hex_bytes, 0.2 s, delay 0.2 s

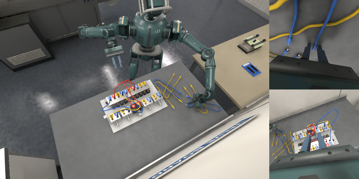R -96 699 571, 26 65 -71, -94 0 -35, 23. L 474 1060 462, -35 94 4, -12 0 -99, 23. Base. Camera 1955, 1 87 50, 100 -1 0

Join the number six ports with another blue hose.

800800800800800800B52800800800800800800FF2800800800
